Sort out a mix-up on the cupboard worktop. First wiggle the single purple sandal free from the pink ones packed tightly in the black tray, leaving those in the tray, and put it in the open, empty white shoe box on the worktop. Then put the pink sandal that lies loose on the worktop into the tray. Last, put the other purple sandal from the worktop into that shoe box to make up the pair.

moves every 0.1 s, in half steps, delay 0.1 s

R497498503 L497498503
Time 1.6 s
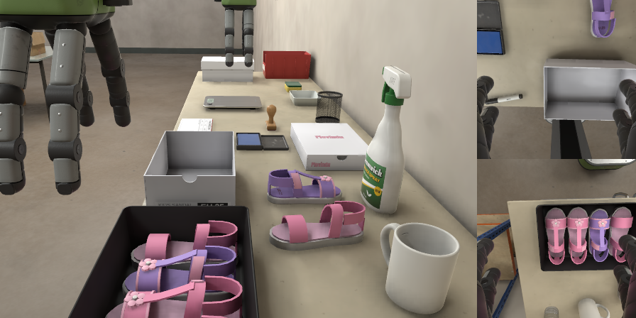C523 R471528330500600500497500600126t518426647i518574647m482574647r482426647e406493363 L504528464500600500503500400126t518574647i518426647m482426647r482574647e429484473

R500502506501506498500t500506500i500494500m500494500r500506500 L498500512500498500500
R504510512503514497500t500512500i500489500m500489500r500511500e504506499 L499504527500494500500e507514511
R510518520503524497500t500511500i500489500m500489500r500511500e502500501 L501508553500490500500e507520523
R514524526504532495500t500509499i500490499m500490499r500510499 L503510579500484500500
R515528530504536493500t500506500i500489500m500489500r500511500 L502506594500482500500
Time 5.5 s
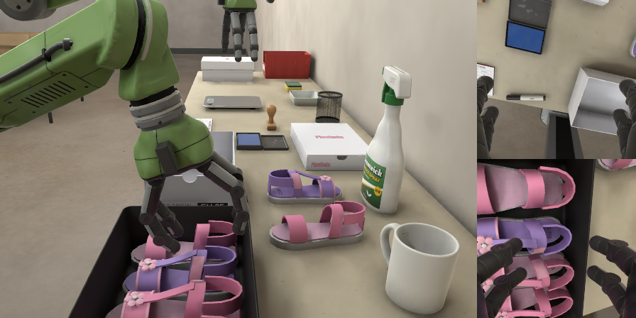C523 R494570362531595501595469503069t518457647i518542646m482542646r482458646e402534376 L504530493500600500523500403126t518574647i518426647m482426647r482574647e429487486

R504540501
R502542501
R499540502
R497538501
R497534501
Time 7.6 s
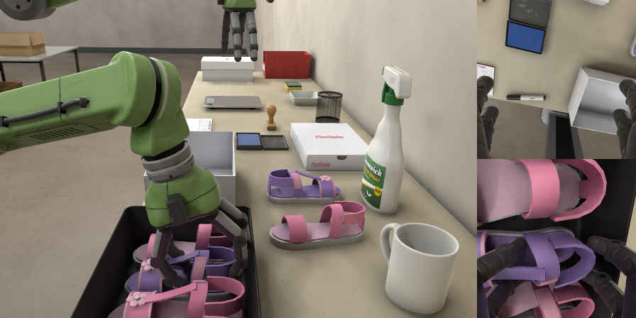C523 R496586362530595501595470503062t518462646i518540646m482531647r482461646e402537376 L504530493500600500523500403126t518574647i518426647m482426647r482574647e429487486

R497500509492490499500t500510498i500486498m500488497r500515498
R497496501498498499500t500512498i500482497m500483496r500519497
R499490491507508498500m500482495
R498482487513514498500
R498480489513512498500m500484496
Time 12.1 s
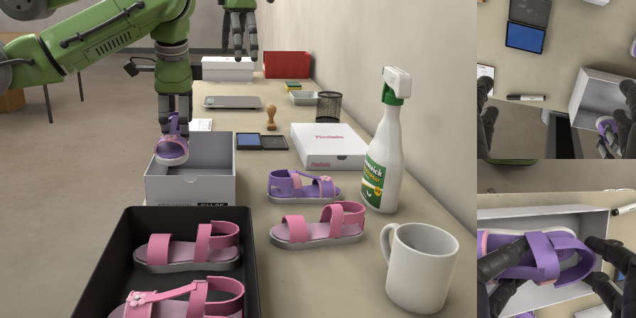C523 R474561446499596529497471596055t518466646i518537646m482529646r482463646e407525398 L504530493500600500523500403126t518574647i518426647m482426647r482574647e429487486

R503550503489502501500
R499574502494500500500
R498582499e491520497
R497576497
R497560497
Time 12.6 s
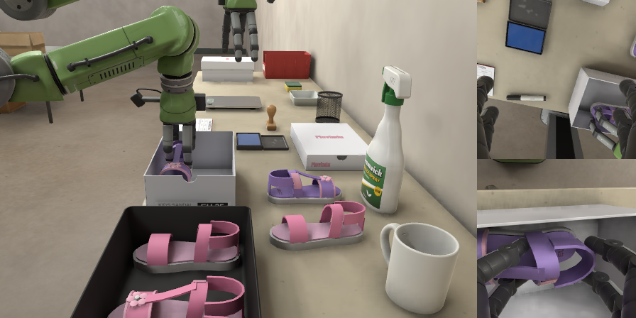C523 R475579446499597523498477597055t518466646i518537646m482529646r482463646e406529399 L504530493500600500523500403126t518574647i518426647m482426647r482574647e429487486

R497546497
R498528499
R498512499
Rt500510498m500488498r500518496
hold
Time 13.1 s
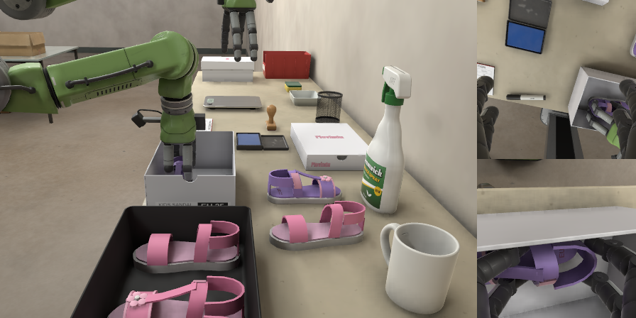C523 R475587446500597523498477597055t518466646i518537646m482528645r482464646e405531399 L504530493500600500523500403126t518574647i518426647m482426647r482574647e429487486

hold
R498502499t500505499i500492499m500494499r500509499 L499502510500498500500
R498498499t500499500i500499500m500499500r500500501 L496506524500494500500
R498498499i500501500m500501500r500499500 L492508542500490500500
Rt500498500i500501500m500501500r500498500 L490508554500488500500
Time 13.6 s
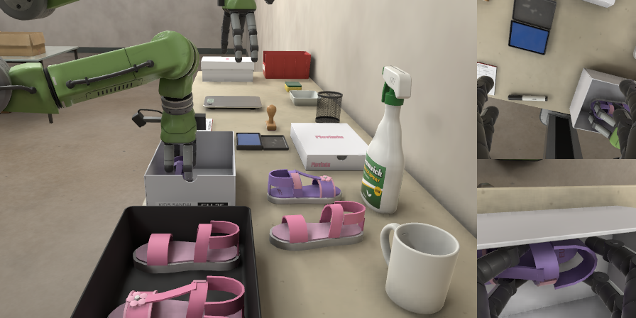C523 R475586446499597523498477597057t518465646i518538646m482529646r482463646e405531399 L504531496500600500526500403126t518574647i518426647m482426647r482574647e429487487

R496496501t500498500i500502500m500502500r500498500 L488504559500488500500
R496490499t500497500i500502500m500503500r500497500 L487500559500488500500
R498470499t500493500i500507500m500513500r500493500 L487496544502490501500
R499444497t500493500i500506500r500495500 L489496528502494501500
R501418496t500496500i500503500r500498500 L494498513
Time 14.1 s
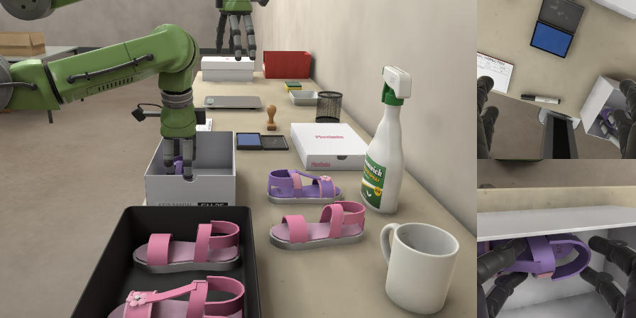C523 R475582446499597523498477597068t518459646i518543646m482537646r482458646e405531399 L501532511500600500536500407126t518574647i518426647m482426647r482574647e428488494

R507402492i500499500m500504500
R527404477497500495500
R551420462494498492500
R570446450493498489500
R583466441494498487500
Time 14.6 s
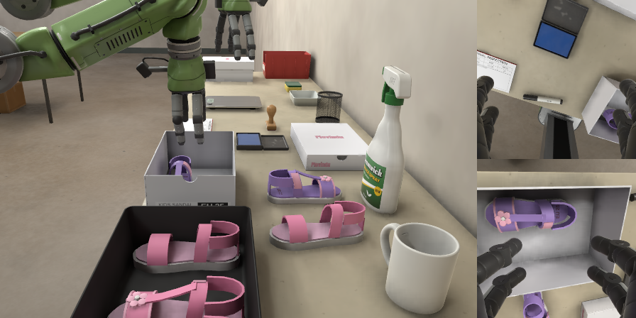C523 R483559441504598521496479598071t518457646i518544646m482543646r482457646e411522400 L501532512500600500536500407126t518574647i518426647m482426647r482574647e428488495

R586478438492498487500
R586480438492498485500
R584482438493498483500
R584482438493496483500
R586482438492498485500
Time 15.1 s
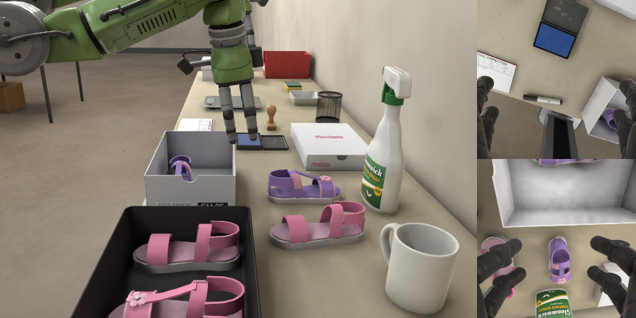C523 R508554424516598515492487599071t518457646i518543646m482543646r482457646e424515397 L501532512500600500536500407126t518574647i518426647m482426647r482574647e428488495

R586482438491498484500
R588482439491498482500
R586482438493498483500
R586480440493498483500
R581482441493498483500
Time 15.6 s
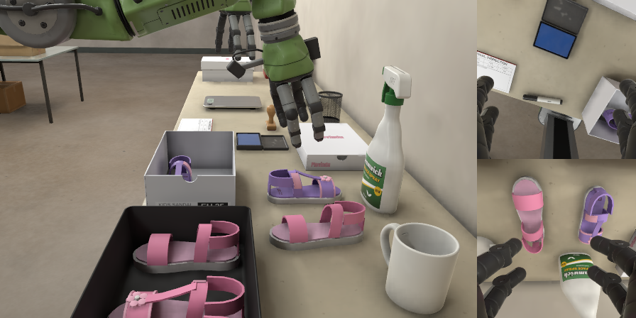C523 R532550408528596508488495599071t518457646i518543646m482543646r482457646e437505392 L501532512500600500536500407126t518574647i518426647m482426647r482574647e427488495

R565486452494498485500
R545488467495500490500
R521492482498500493500
R504496495
hold
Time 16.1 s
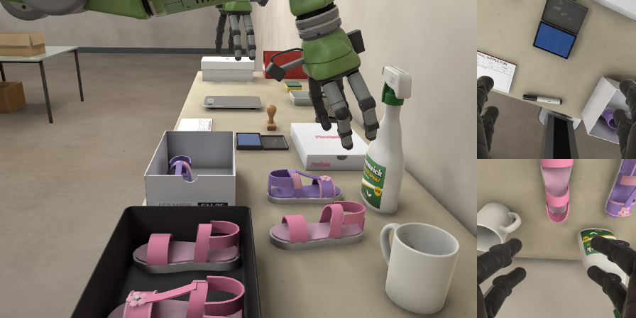C523 R546547398536593505486500599071t518457646i518543646m482543646r482457646e446494389 L501532512500600500536500407126t518574647i518426647m482426647r482574647e427488495

hold
hold
hold
L497498497
R494500498
R494500498 L497498497
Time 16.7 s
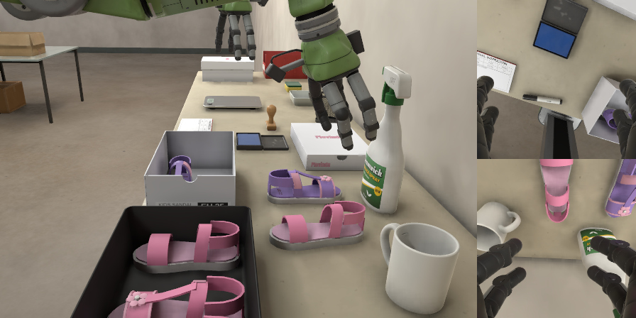C523 R546547398537593505486500599071t518457646i518543646m482543646r482457646e446495389 L501532512500600500536500407126t518574647i518426647m482426647r482574647e427488495

hold
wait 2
R496502499 L496502499
R496512499e506504500 L496512499e506518500
R496526499e504518501 L496528499e506532502
R496540501e504528501 L498540499e504540501
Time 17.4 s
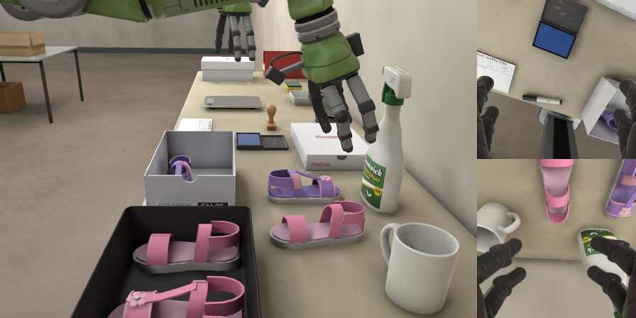C523 R546549398537593505486500599071t518457646i518543646m482543646r482457646e446497389 L501534511500600500536500407126t518574647i518426647m482426647r482574647e427492495

R496542501e504530501 L498540499e504538501
R496536499e504530501 L496536499e504534501
R496532499e504530499 L496532499e504534501
R494530498e504530499 L496530499e504534501
R494532498e504528501 L496532499e504534501
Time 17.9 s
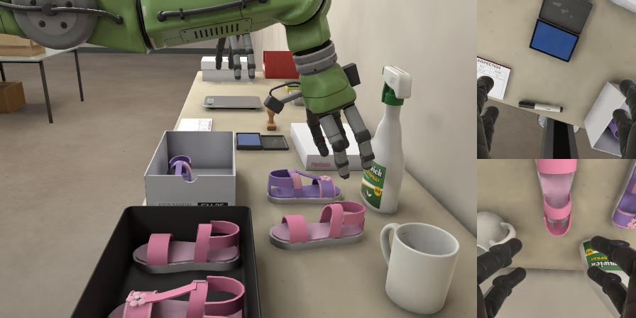C523 R546559398537593505486500599071t518457646i518543646m482543646r482457646e446505389 L501544512500600500536500407126t518574647i518426647m482426647r482574647e427500495

R496530499e504526501 L496532499e504534501
R496530499e504526501 L496530499e506532500
R496530499e504526501 L498528499e506530500
R496528499e504526501 L498528499e504530499
R496530499e504526501 L496532499e504532501
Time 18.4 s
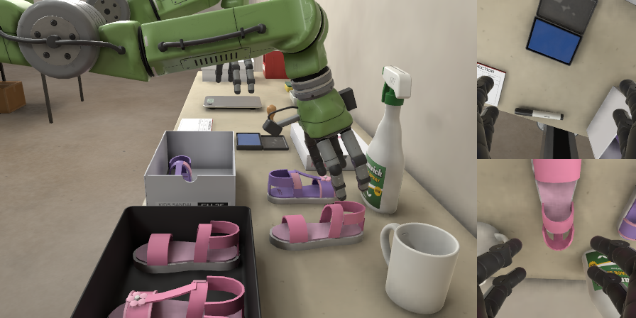C523 R546568398537593505486500599071t518457646i518543646m482543646r482457646e446514389 L501553512500600500536500407126t518574647i518426647m482426647r482574647e427509495

R496528499e504526501 L496530499e504532501
R494520498e506524500 L496518499e506526500
Re506512500 Le506512500
hold
L496498499
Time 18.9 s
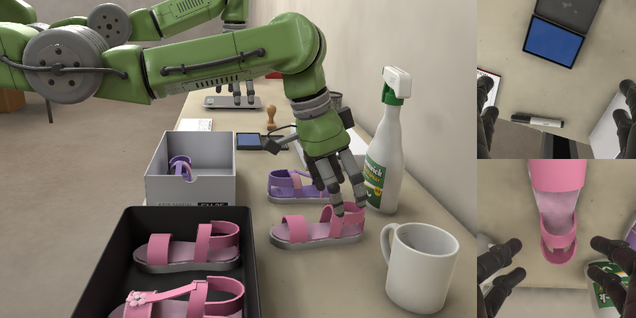C523 R546575398537593505486500599071t518457646i518543646m482543646r482457646e446522389 L501560512500600500536500407126t518574647i518426647m482426647r482574647e428516495

hold
hold
R497516503
R497534508
R498542506
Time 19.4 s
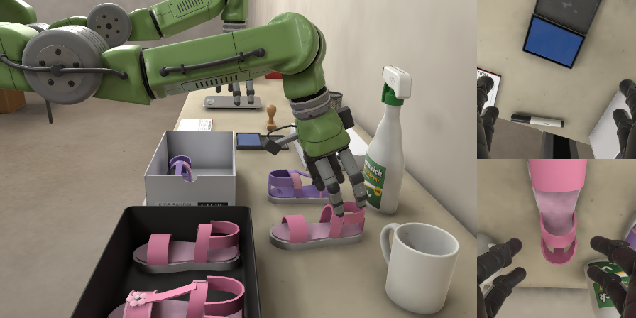C523 R546576398537593505486500599071t518457646i518543646m482543646r482457646e446522389 L501559512500600500536500407126t518574647i518426647m482426647r482574647e428516495

R497538501501500498500
R496536499
R494532498
R494518498
hold
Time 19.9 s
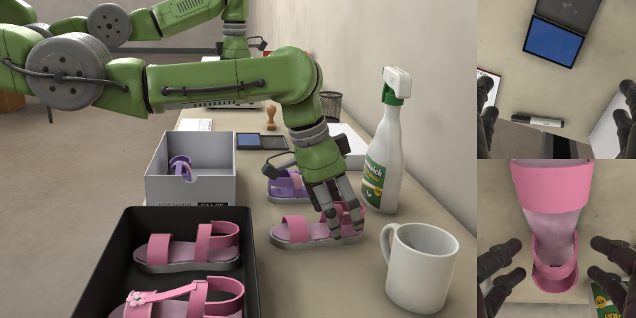C523 R546587399537593505486500599071t518457646i518543646m482543646r482457646e446525389 L501560512500600500536500407126t518574647i518426647m482426647r482574647e428516495

hold
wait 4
R494496498
hold
hold
hold
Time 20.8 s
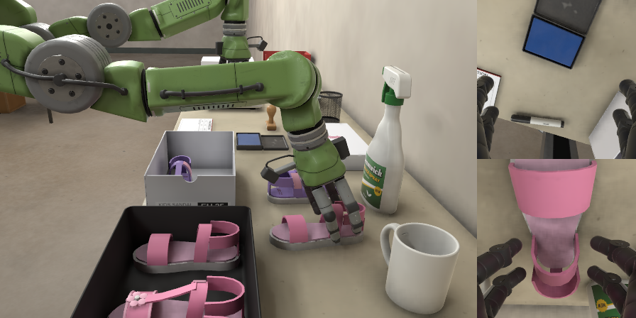C523 R546587399537593505486500599071t518457646i518543646m482543646r482457646e445525389 L501560512500600500536500407126t518574647i518426647m482426647r482574647e428516495

R496500499t500505500i500494500m500495500r500505500
hold
Rt500505500m500495500r500505500
Rt500505500i500495500m500495500r500505500
Rt500505500i500495500m500495500r500505500
Rt500505500m500495500r500505500
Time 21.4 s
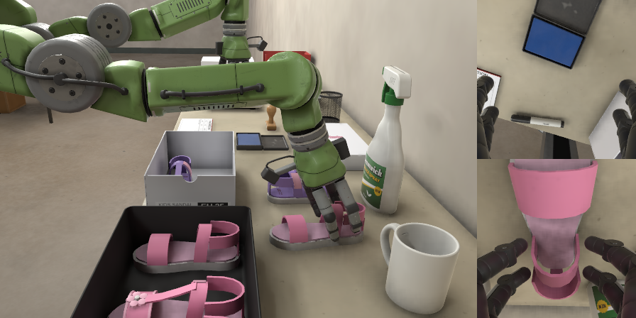C523 R546588399537593505486500599057t518463646i518537646m482537646r482463646e446525389 L501560512500600500536500407126t518574647i518426647m482426647r482574647e428516495

Rt500505500i500495500m500495500r500505500
Rt500504500m500495500r500505500
Rt500504500i500496500m500496500r500505500
Rt500499500i500501500m500496500r500505500
Rm500501500r500505500
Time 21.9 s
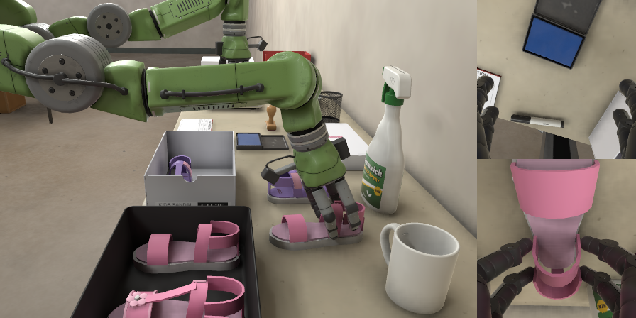C523 R546588399537593505486500599048t518468646i518532646m482531646r482470646e446525389 L501560512500600500536500407126t518574647i518426647m482426647r482574647e428516495

Rt500501500i500499500m500499500r500501500
Rt500505499i500493499m500494499r500506499
Rt500509498i500488498m500488497r500510497
Rt500510498i500486497m500486497r500514496
hold
R494494500
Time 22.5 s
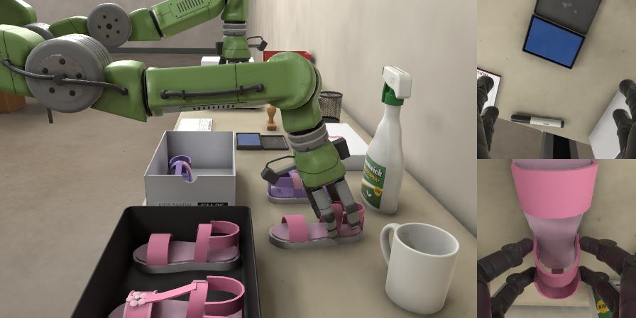C523 R546588399537593505486500599044t518470646i518530646m482529646r482473646e446525389 L501560512500600500536500407126t518574647i518426647m482426647r482574647e428516495

R494486500500498500500i500489498
R492474497500490500500
R492462493500482500500
R486456491499472502500
R480454489499464504500
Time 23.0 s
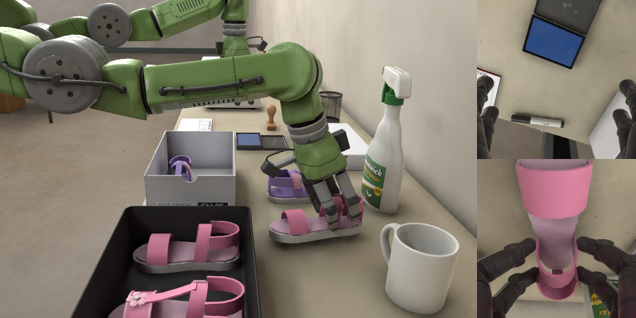C523 R546583399536593508480500598038t518473646i518527646m482526646r482475645e445525388 L501560512500600500536500407126t518574647i518426647m482426647r482574647e428516495

R479458489496462505500
R477464488496462507500r500509498
R477468488496462507500
R477470486496464505500
R475472485496464505500
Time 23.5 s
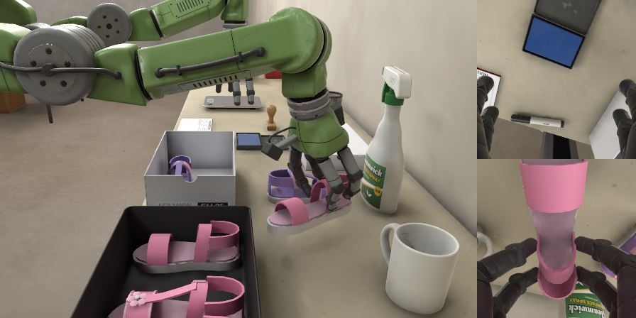C523 R540572396527595516444501583036t518474646i518526646m482525646r482476645e446520383 L501560512500600500536500407126t518574647i518426647m482426647r482574647e428516495

R475472487496462507500
R473472485494462506500
R473474485494462504500
R471478486496462505500
R469480485494462504500
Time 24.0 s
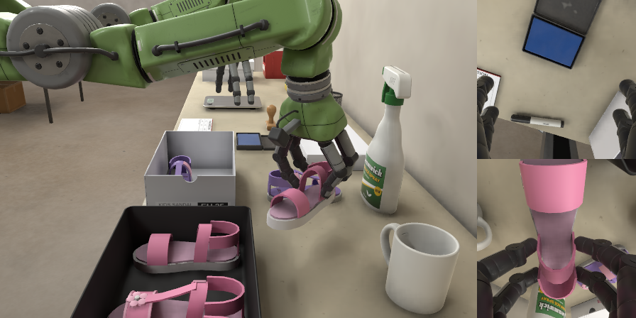C523 R535566393517597520421502561036t518474646i518526646m482525646r482476645e446515381 L501560512500600500536500407126t518574647i518426647m482426647r482574647e428516495

R469482485495462503500
R467484485495462503500
R466484482495462503500
R466486482493462502500
R466488482493462502500e497498497
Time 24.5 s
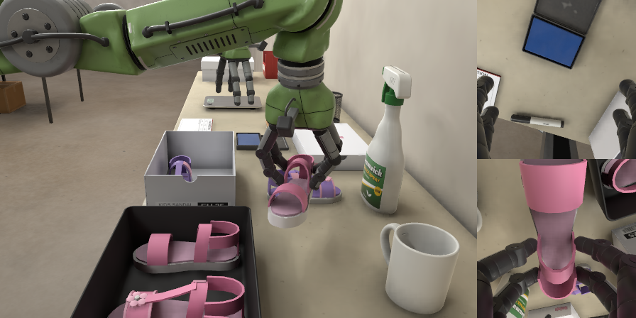C523 R527562389508598520404502529035t518474646i518526646m482525646r482476645e445511379 L501560512500600500536500407126t518574647i518426647m482426647r482574647e428516495

R464490482493462502500e497506497
R463492483495462503500
R463490483496462501500
R462492481496462501500e486502497
R460494480494462500500
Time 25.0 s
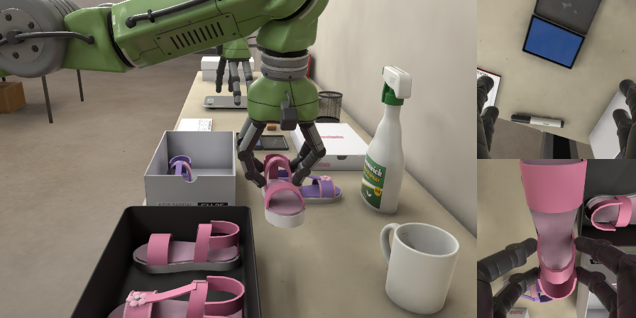C523 R518560384501599516400502494035t518474646i518525646m482525646r482476645e441511378 L501560512500600500536500407126t518574647i518426647m482426647r482574647e428516495

R462496481494462500500
R462496481496462501500e482500496
R460496480496462501500e484506497
R460498480496462501500e482508498
R458498480498462499500e478504497 Le504502499
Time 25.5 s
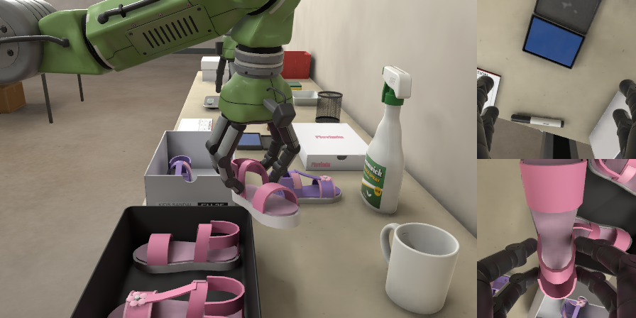C523 R508559378497599510409501459035t518474646i518525646m482525646r482476645e434513377 L501560512500600500536500407126t518574647i518426647m482426647r482574647e428516495

R458500480498462499500
R458502480498462499500e475508498
R459502478498462499500
R459500478498462499500r500508498
R458500480496462499500e469504498
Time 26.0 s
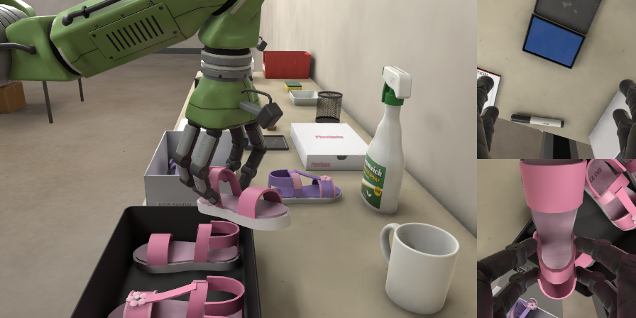C523 R497559372495600507429501430035t518474646i518525646m482525646r482476645e425515376 L501560511500600500536500407126t518574647i518426647m482426647r482574647e428517495

R458504480496462499500e472512497
R462506481498462499500e473514497
R464508482500462500500e478514497 Le502494501
R466512482499462502500e478514497
R469514485497462501500e477512499
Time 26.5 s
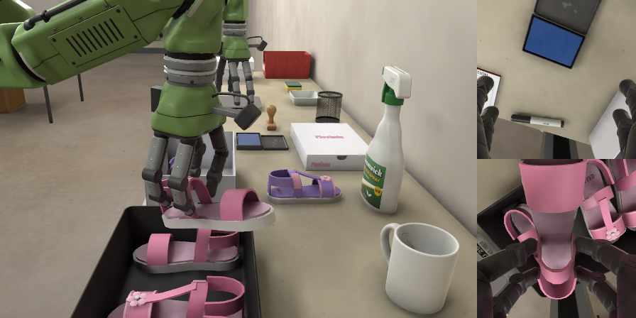C523 R486561366495600503462501408035t518474646i518525646m482525646r482476645e415519375 L501559511500600500536500407126t518574647i518426647m482426647r482574647e428516495

R471518486500462500500e481518500 Le504498501
R473518487500462500500
R475518487500464500500
R480516491500470500500
R485512495500480500500
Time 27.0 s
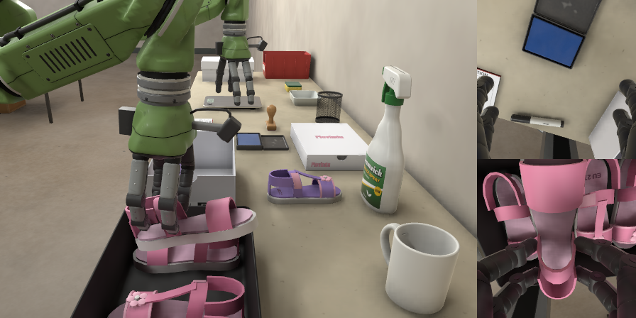C523 R479566363494600500496500400035t518474646i518525646m482525646r482476645e409523375 L501560511500600500536500407126t518574647i518426647m482426647r482574647e428516495

R491504497500490500500
R496500499i500493498
hold
hold
hold
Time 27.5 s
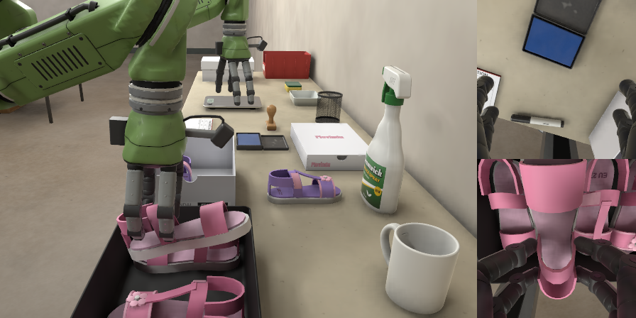C523 R478568362494600500503500400035t518474646i518525645m482525646r482476645e408523375 L501560511500600500536500407126t518574647i518426647m482426647r482574647e428516495

hold
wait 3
R496516505501500503500
R495536509502500507500
R497552508501500515500
R499560504501500523500
